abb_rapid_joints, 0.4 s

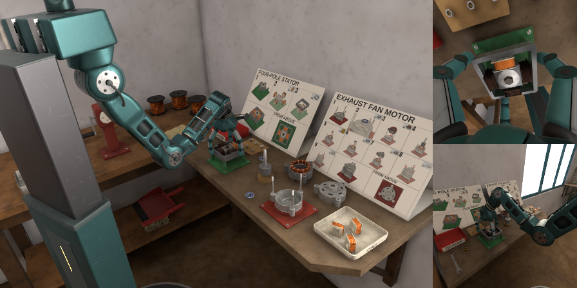R joints 16 21 101 23 -88 149, 527 -80 68, 0 0 -100, -93 -37 0, 119, tips 0 -69 153, 58 34 153, -59 34 153. Torso joints 680. Base. Camera -423 -743 732, 70 53 -49, 56 -82 -9
MoveAbsJ [15.6,21.0,101.2,22.8,-88.5,149.3], vmax, fine, tool0;
g_MoveTo 119.5;
Set_thumb [0.0,-69.0,153.0];
Set_index [58.5,33.8,153.1];
Set_middle [-58.6,33.8,153.0];
Set_torso [680.5];
Set_base [0.0,0.0,0.0];

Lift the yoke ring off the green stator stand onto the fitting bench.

MoveAbsJ [15.6,21.5,102.6,22.8,-90.2,150.0], vmax, fine, tool0;
g_MoveTo 99.9;
Set_thumb [0.0,-39.4,152.3];
Set_index [21.6,12.2,149.4];
Set_middle [-20.8,12.4,149.3];
